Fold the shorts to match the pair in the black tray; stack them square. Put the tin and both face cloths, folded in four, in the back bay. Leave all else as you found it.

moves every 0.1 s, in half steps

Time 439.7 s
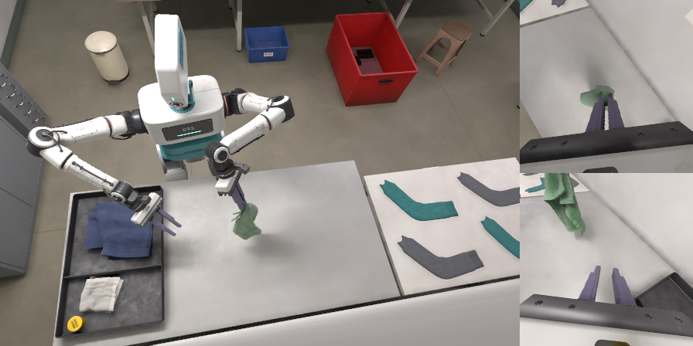C563 R433813339567567467455500411028e328735391 L500776352534587465471474408008e531725428

L499500502502484504500
L499498502502482504500
L499498502503480505500
L497498500503478505500
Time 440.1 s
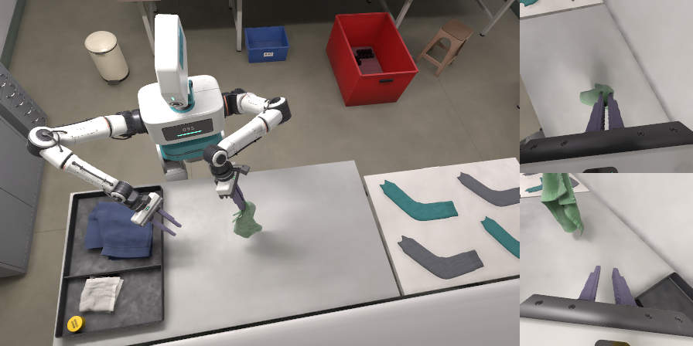C563 R433813339567567467455500411028e328735391 L499776353536589472486475404008e527724426

L499498502503476505500
L497498503502476507500
L497498503502474507500
L497500503503472505500
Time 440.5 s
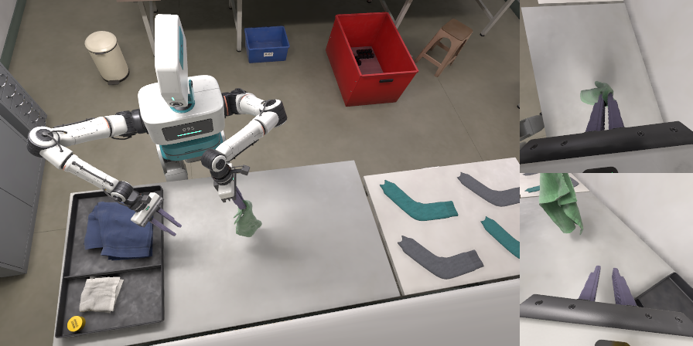C563 R433813339567567467455500411028e328735391 L499775353536591481506477403008e523724423

L497498503503472505500
L497498503504474508500
L499498502504474508500e477492494
L499498502503472505500e473486498
